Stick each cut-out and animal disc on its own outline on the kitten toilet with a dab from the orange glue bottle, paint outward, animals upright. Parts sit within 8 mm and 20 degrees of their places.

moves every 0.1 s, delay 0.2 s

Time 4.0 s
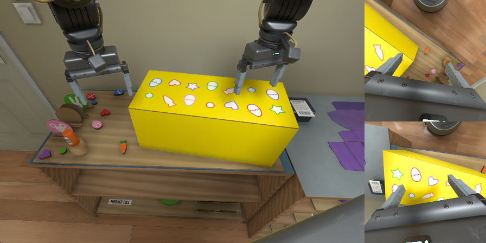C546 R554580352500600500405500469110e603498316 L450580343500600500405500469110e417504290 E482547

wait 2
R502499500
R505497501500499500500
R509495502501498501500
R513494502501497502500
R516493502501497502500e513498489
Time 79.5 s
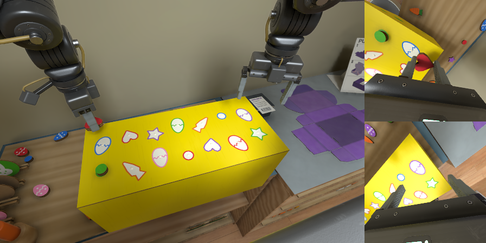C546 R558585347500600500598500481110e610505316 L445594332499600500447499585043e406508288 E482547

L525507498500501499500
L509505499500501499500
L502503500
L499501500
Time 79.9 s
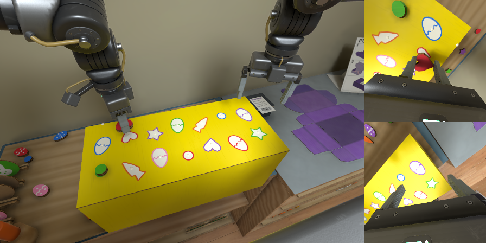C546 R558585347500600500598500481110e609505316 L460596331500600500449500586043e414509292 E482547

hold
hold
L500503499500499500500
L499508498500497500500
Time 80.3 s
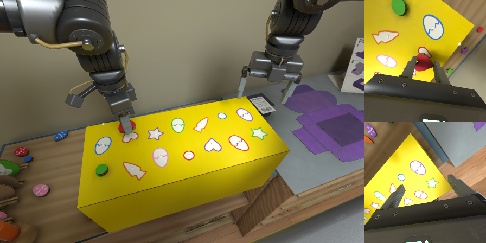C546 R558585347500600500598500481110e610505316 L461596331500600500449500586043e415510292 E482547

L498517498
L498523499
L499521500
L500514500
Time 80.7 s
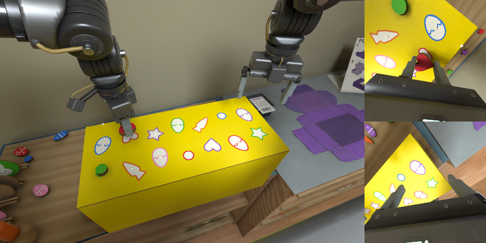C546 R558585347500600500598500481110e610505316 L461601331500600500447500585043e414514294 E482547

L501507499
L500502499500500500510
hold
hold
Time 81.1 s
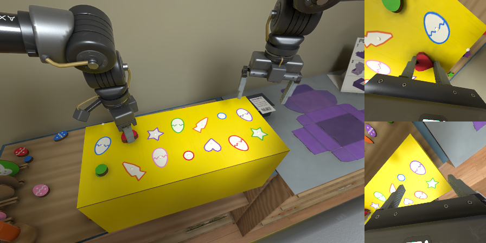C546 R558585347500600500598500481110e610505316 L460606330500600500447500585043e414516295 E482547

hold
hold
hold
R498500506501499500460 L500494499
R495500516503497500460 L498485498500499500500
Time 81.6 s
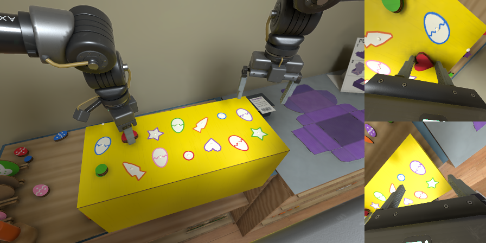C546 R558585347500600500598500481110e610505316 L460606330500600500447500585053e414516295 E482547

R489502536505494499460 L487467493500496500500
R483507555508491499467 L473453486500492500500e479462472
R478523567510488499500 L455451477500487500500e465456460
R476539571512487499500 L441460469500483500500e452467454
